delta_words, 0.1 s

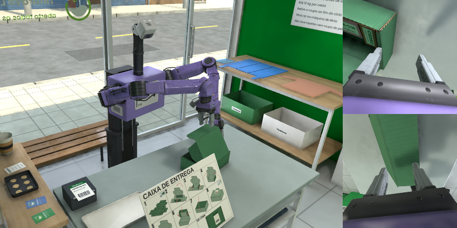R 228 756 1451, 15 98 -13, -73 19 65, 56. L 321 916 1552, 16 87 -47, 64 27 72, 80. Base. Camera 1001, 2 44 90, 100 -5 0

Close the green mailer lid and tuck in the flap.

R right 7 down 31 near 8 tipaway 1 ccw 1 tipleft 2 L down 8 away 1 tipaway 1 tipright 1 close 1 B500500500
